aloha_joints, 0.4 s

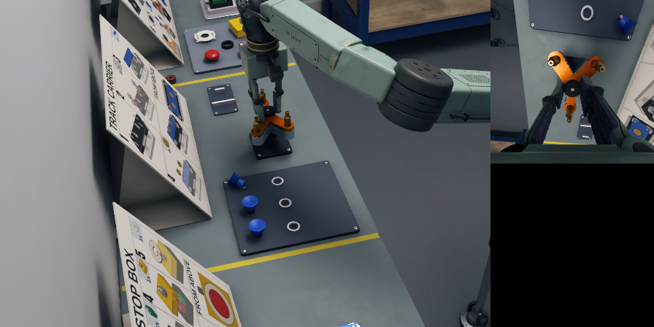R joints -28 114 84 91 66 95 -160, 710 -190 96, 0 0 -100, 100 9 0, 28. Torso joints 584. Camera 929 915 923, -11 -75 -66, -97 21 -8
[-0.484, 1.992, 1.468, 1.581, 1.145, 1.659, -2.798, 0.24, 0.584]

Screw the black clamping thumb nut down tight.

[-0.477, 1.964, 1.443, 1.576, 1.172, 1.686, -2.527, 0.00, 0.584]
